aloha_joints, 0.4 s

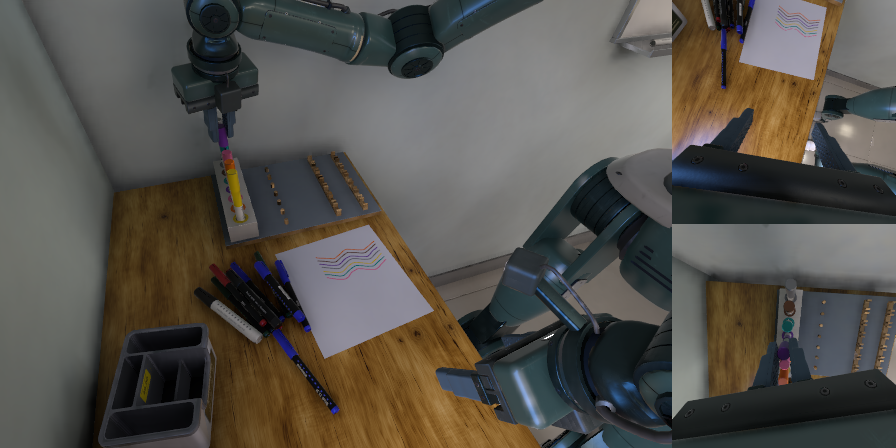R joints 36 36 -9 73 20 -103 73, 515 -489 170, 5 -27 -96, -98 -18 0, 15. L joints 60 34 -89 108 71 -54 -19, 373 -1 131, 0 -50 -87, -100 2 0, 80. Torso joints 465. Base. Camera 603 86 501, -34 -63 -70, -89 45 4
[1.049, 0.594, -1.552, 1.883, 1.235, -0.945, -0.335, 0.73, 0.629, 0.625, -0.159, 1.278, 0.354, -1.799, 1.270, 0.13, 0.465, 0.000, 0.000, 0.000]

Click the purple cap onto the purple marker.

[1.049, 0.594, -1.552, 1.883, 1.234, -0.945, -0.335, 0.73, 0.594, 0.612, -0.160, 1.250, 0.345, -1.737, 1.268, 0.00, 0.465, 0.000, 0.000, 0.000]
